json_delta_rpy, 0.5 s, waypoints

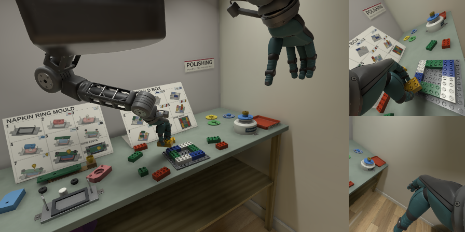R 389 -113 354, 0 0 -100, 100 0 0, 96, tips 15 -12 123, 21 106 124, 4 106 125, -13 107 122. L 231 287 80, 0 0 -100, -75 -66 0, 27, tips 15 -25 124, 23 -67 125, 6 -67 125, -10 -43 56. Base. Camera -63 -375 430, 45 84 -32, 86 -50 -9

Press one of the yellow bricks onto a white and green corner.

{"right": {"position": {"x": 0.0, "y": 0.0, "z": 0.1}}, "left": {"position": {"x": 9.3, "y": -35.1, "z": 1.3}, "rotation": {"roll": -0.3, "pitch": 0.1, "yaw": -21.4}, "grip": 0.12, "thumb": {"thumb_x": 0.8, "thumb_y": -15.5, "thumb_z": -3.7}, "index": {"index_x": -0.9, "index_y": 8.2, "index_z": -2.0}, "middle": {"middle_x": -0.3, "middle_y": 8.3, "middle_z": -2.8}, "ring": {"ring_x": 0.0, "ring_y": 0.0, "ring_z": -0.1}}, "base": {"forward": 0.1, "left": 0.0, "turn_left": 0.0}}
